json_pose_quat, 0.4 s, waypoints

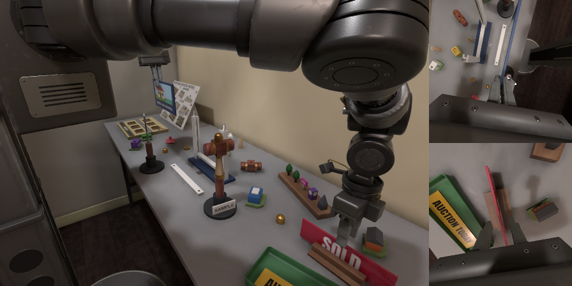R 476 -552 92, 0 0 -100, 100 -2 0, 36. L 384 166 366, -2 -26 -97, -100 8 0, 4. Camera 15 -683 489, 55 74 -39, 80 -61 -3
{"right": {"position": [0.476, -0.552, 0.092], "rotation": [0.001, -0.714, -0.700, 0.000], "gripper": 0.036}, "left": {"position": [0.384, 0.166, 0.366], "rotation": [0.097, 0.671, -0.730, 0.088], "gripper": 0.004}}

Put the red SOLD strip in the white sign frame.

{"right": {"position": [0.474, -0.535, 0.055]}, "left": {"rotation": [0.097, 0.671, -0.730, 0.089], "gripper": 0.000}}
